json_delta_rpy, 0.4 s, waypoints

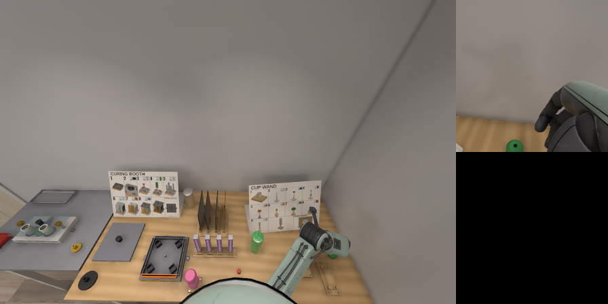R 484 -376 208, 40 -7 -91, -15 -99 1, 31, tips 21 22 131, 22 91 132, 8 52 90, -13 48 80. Head 9 40. Camera 114 13 979, 76 12 -64, 16 -99 0

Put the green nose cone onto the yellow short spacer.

{"arm": {"position": {"x": 16.3, "y": -98.8, "z": -132.0}, "rotation": {"roll": 1.1, "pitch": 2.7, "yaw": 19.4}, "thumb": {"thumb_x": -0.1, "thumb_y": 0.4, "thumb_z": 0.1}, "index": {"index_x": 0.0, "index_y": 0.1, "index_z": -0.1}, "middle": {"middle_x": 0.0, "middle_y": 0.0, "middle_z": 0.1}, "ring": {"ring_x": 0.0, "ring_y": 0.4, "ring_z": 0.1}}}
